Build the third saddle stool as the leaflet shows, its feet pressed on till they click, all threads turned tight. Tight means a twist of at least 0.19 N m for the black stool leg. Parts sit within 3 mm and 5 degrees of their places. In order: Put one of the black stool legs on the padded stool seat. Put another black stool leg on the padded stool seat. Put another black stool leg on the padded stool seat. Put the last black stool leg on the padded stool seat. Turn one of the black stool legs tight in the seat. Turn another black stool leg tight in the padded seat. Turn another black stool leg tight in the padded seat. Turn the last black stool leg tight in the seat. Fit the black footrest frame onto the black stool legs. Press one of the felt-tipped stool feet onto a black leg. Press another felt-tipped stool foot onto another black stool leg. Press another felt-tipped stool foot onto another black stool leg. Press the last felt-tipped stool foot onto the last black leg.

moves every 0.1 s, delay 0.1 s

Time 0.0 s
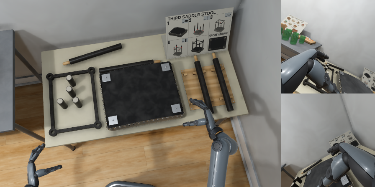C570 R559786333415541534535496593096t517487622i529606624m506607625r482607621e566775208 L403790284563543565567513427096t517513622i529394624m506393625r482393621e359697226

hold
B501500497
B503500488
B507500475
R501501500 L501500501 B510500461
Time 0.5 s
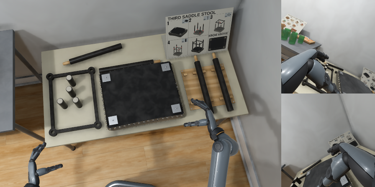C570 R563786332416541536538496592096t517487622i529606624m506607625r482607621e566775207 L406790288565543563565513425096t517513622i529394624m506393625r482393621e360697231

R502501501 B513499450
L502500502 B515499441
R502500500 B518499435
R501500499 B519499430
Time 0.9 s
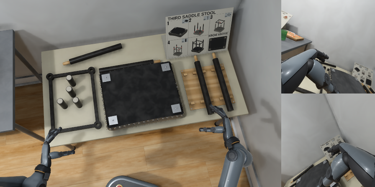C570 R586786323424541550553496584096t517487622i529606624m506607625r482607621e567775199 L423790307574543551551513415096t517513622i529394624m506393625r482393621e367697258

B520499425
B521498422
B521498421
B520498424
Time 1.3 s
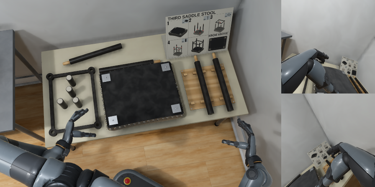C570 R609786308435541564569496572096t517487622i529606624m506607625r482607621e566775192 L447790324583543535533513406096t517513622i529394624m506393625r482393621e380697284

B519498430
B518499436
B516499444
B513499452
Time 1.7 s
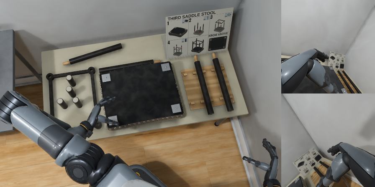C570 R632786285452541577584497554096t517487622i529606624m506607625r482607621e563775181 L478790338589543515511513401096t517513622i529394624m506393625r482393621e406697318

B510499462
R499499500 B507499474
L498500499 B504499487
R498499502 B502499499
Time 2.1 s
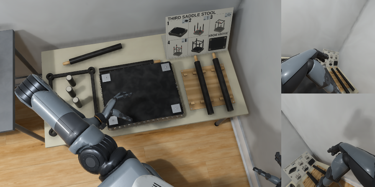C570 R639786276458541581588497547096t517487622i529606624m506607625r482607621e561775177 L490790342590543508502513401096t517513622i529394624m506393625r482393621e416697326

L498500500 B506500511
R500500500 B514500524
R501501501 L500500501 B522500537
R502503503 B529501548
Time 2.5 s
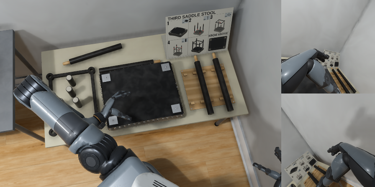C570 R639786287454541579586496552096t517487622i529606624m506607625r482607621e568775185 L487790344589543513508513401096t517513622i529394624m506393625r482393621e416696326

R501502503 B535502559
B539502567
R499499502 B543503573
L499500500 B547503578
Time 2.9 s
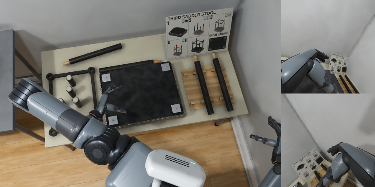C570 R639786319442541571576496564096t517487622i529606624m506607625r482607621e581775203 L479790352586543526523513404096t517513622i529394624m506393625r482393621e412696323

B549504581
R500501501 B550504581
B549504580
B547504577
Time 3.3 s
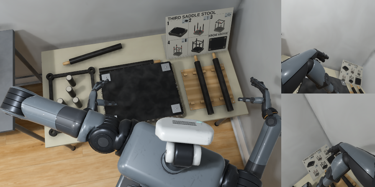C570 R625786372426541553557497582096t517487622i529606623m506607625r482607621e602775248 L463790361576543548548513413096t517513622i529394624m506393625r482393621e405696315

B544504572
B541504564
B536503554
L500500500 B530502544
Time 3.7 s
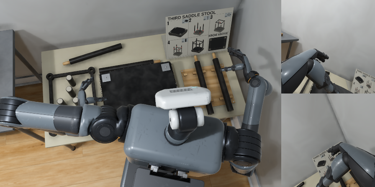C570 R608786404417541538540497591096t517487622i529606623m506607625r482607621e607775275 L450790364566543561563513423096t517513622i529394624m506393625r482393621e402696309

R501499498 B523502534
B516502524
B508501512
R501499498 L501499499
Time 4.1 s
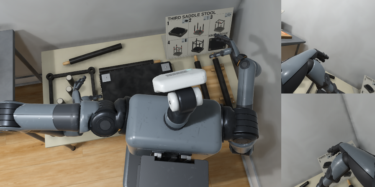C570 R597786421414541530531497595096t517487622i529606623m506607625r482607621e609775296 L443790365560543567570513430096t517513622i529394623m506393625r482393621e401696305

hold
hold
R500500500
hold
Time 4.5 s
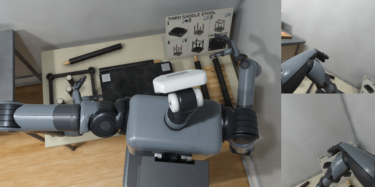C570 R597786420414541530532496595096t517487622i529606623m506607625r482607621e609775295 L444790365560543567570513429096t517513622i529394624m506393625r482393621e401696305

hold
L500500500
hold
hold
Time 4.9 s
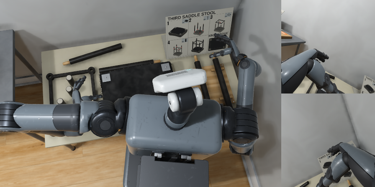C570 R597786420414541530532496595096t517487622i529606623m506607625r482607621e609775296 L444790365560543567570513430096t517513622i529394624m506393625r482393621e401696305

R500501500 L500501500 B500500500
R500505500e500505500 L500505500e500505500
R500510500e500511500 L500510500e500510501
R500515500e500516500 L500515500e500515501
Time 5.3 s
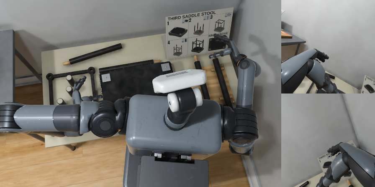C570 R597789420414541530532497595096t517487622i529606623m506607625r482607621e609777296 L443793365560543567570513430096t517513622i529394624m506393625r482393621e401699305

R500519500e500519500 L500519500e500519499
R500524500e500521500 L500524500e500525496
R500527500e499521500 L500526500e500527495
R500524500e499520500 L500523500e500524497
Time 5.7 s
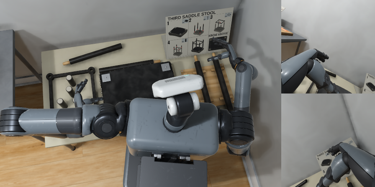C570 R597799420414541530532496595096t517487622i529606623m506607625r482607621e608786296 L444803365560543567570513430096t517513622i529394624m506393625r482393621e401709303

R500519500e500520500 L500519500e500519501
R500518500e501520500 L500519500e500518502
R500520500e500520500 L500520500e500520500
R500520500e500520500 L500520500e500520500
